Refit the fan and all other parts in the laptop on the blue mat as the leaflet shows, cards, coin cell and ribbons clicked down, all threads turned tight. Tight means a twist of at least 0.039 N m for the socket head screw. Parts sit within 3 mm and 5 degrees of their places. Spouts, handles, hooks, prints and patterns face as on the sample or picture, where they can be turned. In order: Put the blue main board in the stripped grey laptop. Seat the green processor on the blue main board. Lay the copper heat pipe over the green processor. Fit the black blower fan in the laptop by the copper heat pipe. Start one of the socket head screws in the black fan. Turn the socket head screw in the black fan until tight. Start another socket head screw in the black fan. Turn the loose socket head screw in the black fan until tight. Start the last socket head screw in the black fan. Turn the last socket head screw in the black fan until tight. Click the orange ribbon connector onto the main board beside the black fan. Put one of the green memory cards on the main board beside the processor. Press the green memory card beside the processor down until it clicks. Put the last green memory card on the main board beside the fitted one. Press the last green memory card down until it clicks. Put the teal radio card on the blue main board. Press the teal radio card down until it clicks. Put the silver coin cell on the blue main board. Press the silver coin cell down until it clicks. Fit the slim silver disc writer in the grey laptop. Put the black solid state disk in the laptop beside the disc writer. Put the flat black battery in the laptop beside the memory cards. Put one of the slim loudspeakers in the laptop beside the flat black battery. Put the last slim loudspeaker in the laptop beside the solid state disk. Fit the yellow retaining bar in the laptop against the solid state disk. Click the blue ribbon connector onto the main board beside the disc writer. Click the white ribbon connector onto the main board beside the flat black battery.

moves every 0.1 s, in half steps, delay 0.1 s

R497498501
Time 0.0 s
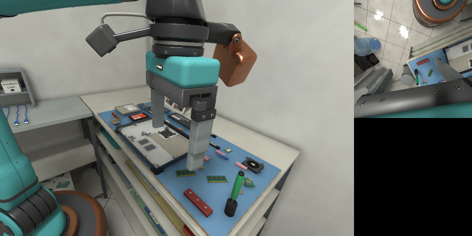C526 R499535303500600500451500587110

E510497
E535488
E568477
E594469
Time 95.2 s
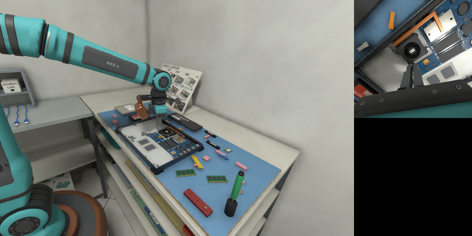C526 R482594417500600500531500405005

hold
R500508500
R501516498498502499500
R499518497
R498512499500508500500
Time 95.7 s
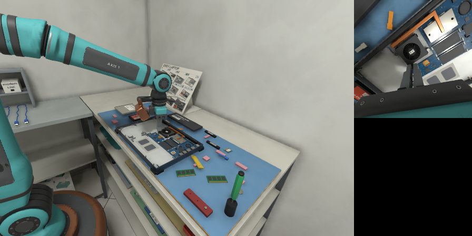C526 R483596417500600499530499405005

R496506499500544500500
R498502499500588500500
R498500498500616500500
R498500498500624500500
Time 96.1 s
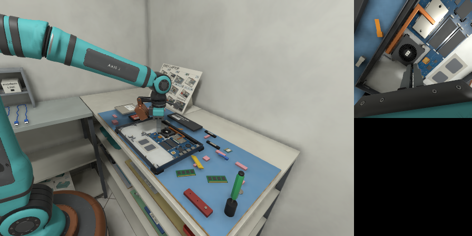C526 R482597417500600499495499400005

R498500498502624500500
R497500499500626500500
R499498498500626500500
R499498499500626500500
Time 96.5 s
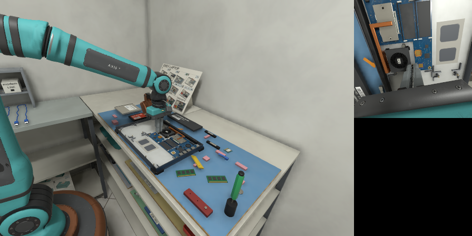C526 R482597417500600500424499435005

R498498499501624498500
R498498499501624498500
R498498500500624500500
R498498500500624500500
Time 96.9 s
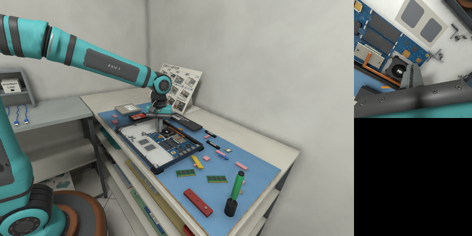C526 R482597417500600500401500511005

R498498498500624500500
R499498498499626498500
R499498498499626498500
R499498499500624500500
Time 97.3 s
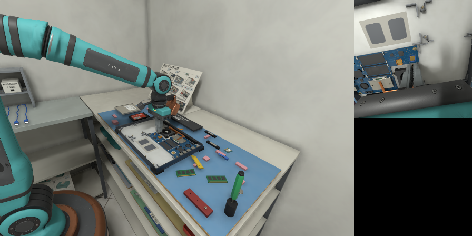C526 R482597417500600500440499580005

R498498499500624500500
R498498499500624500500
R498498500498624500500
R500498500498624500500
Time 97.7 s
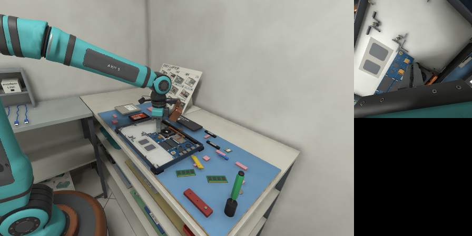C526 R482597417500600501516499599005

R499498498500626500500
R499498498500626500500
R499498498500624500500
R498498499500624500500
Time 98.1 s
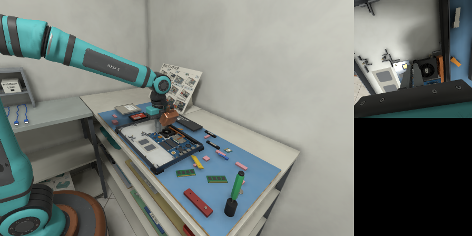C526 R482597417500600500588500547005

R498498499500624500500
R499498498500626500500
R498498498500626502500
R500498498500624502500
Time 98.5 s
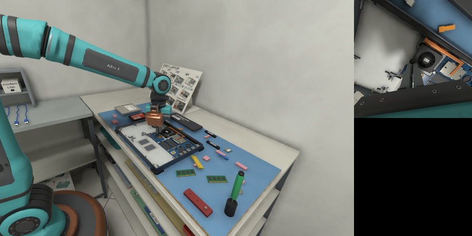C526 R482597417501600500595499468005

R499498498500604500500
R499498498500562500500
hold
hold
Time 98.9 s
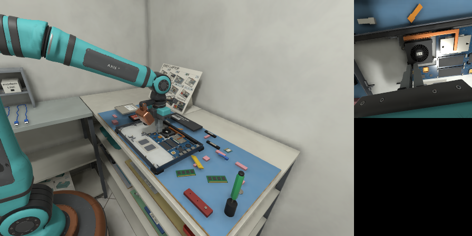C526 R482597417500600500570500429005

hold
R499498499500454500510
R499498499500410500508
R499498498500380500500
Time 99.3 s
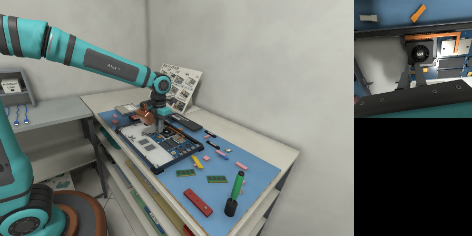C526 R482597417500600500586500449013

R497498499500376500500
R497498499500374500500
R498498500500374500500
R500498500500374498500
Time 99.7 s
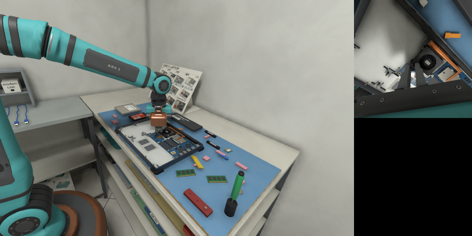C526 R482597417500600500598500517013

R498498499501376498500
R498498499500376500500
R498498499500376500500
R499498498500374500500
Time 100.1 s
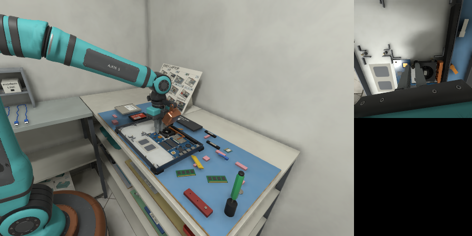C526 R482597417500600500555500583013

R497498499502374499500
R498496499502374499500
R498496498500376500500
R498498498500376500500
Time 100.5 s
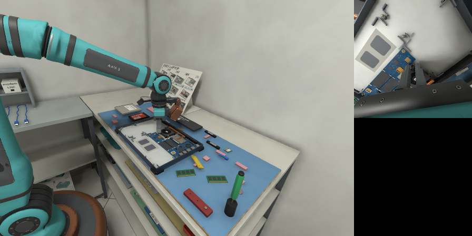C526 R482597417500600500476500597013

R498498499500376500500
R500498500500374500500
R500498500500374500500
R499498498500376500500
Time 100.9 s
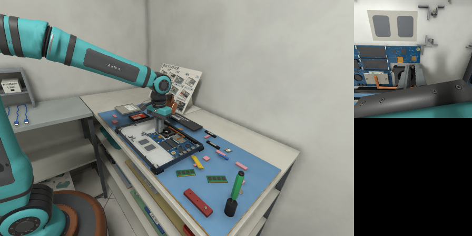C526 R482597417500600499413500550013

R499498498501376502500
R498498498500376500500
R498498500500374500500
R498498500500374500500
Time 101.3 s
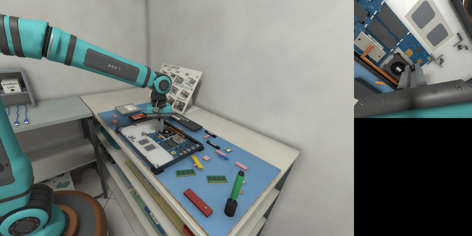C526 R482597417500600499404500471013

R501498498502374501500
R501498498502376501500
R499498499500376500500
R497496499500376500500
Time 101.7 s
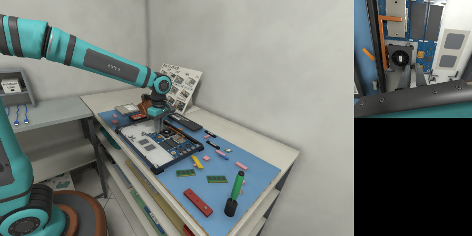C526 R482597417500600500455500410013

R497498499500374500500
R500498500500396500500
R500498500498440500500
R498498500498500500487
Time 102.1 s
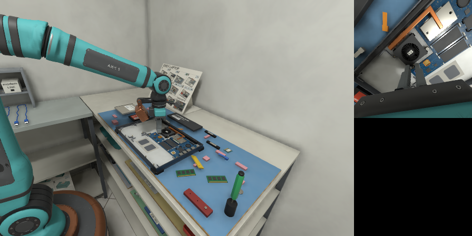C526 R482597417500600500527500404013

R498498499500562500500
R498498499500604500500
R498498500500622500500
R498498498500624500500
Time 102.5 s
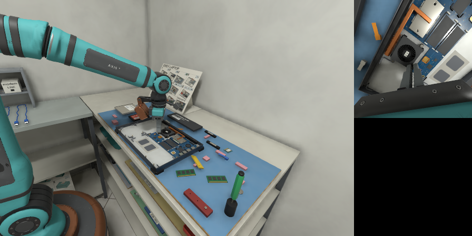C526 R482597417500600499487499401005

R498498499500624500500
R497498499502626499500
R497498500502626499500
R497498500501624499500
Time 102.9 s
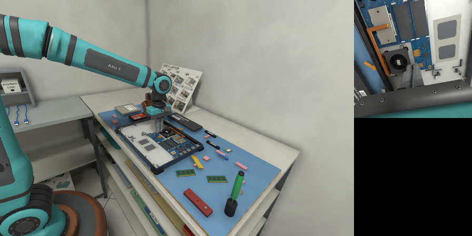C526 R482597417500600500419500442005

R498498499500624500500
R498498499500624500500
R498498500500626500500
R498498500500624500500
